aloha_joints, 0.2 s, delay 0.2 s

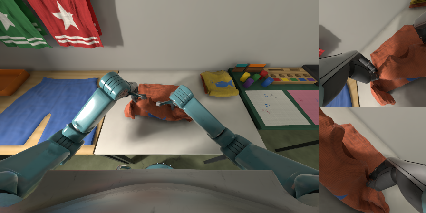R joints 32 11 -45 105 1 -95 51, 471 -75 824, -10 1 -100, 99 -11 -10, 0, tips 15 36 125, 21 50 126, 8 51 126. L joints 36 21 -39 119 12 -101 45, 473 126 898, -4 0 -100, -100 0 4, 0, tips 16 -38 125, 22 -51 125, 4 -48 126. Torso joints 304. Base. Head 0 57. Camera 139 0 1346, 54 0 -84, 0 -100 0
[0.628, 0.367, -0.686, 2.085, 0.208, -1.760, 0.781, 0.00, 0.016, -0.038, 0.125, 0.022, -0.051, 0.125, 0.004, -0.048, 0.126, 0.563, 0.200, -0.781, 1.840, 0.023, -1.663, 0.889, 0.00, 0.015, 0.036, 0.125, 0.021, 0.050, 0.126, 0.008, 0.051, 0.126, 0.304, 0.000, 0.000, 0.000, 0.000, 1.000]

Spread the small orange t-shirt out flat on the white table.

[0.629, 0.367, -0.686, 2.086, 0.208, -1.761, 0.780, 0.00, 0.020, -0.075, 0.107, 0.019, -0.029, 0.114, 0.005, -0.036, 0.118, 0.624, 0.216, -0.801, 1.872, 0.076, -1.724, 0.914, 0.00, 0.019, 0.072, 0.107, 0.018, 0.026, 0.113, 0.005, 0.038, 0.119, 0.304, 0.000, 0.000, 0.000, -0.003, 1.000]
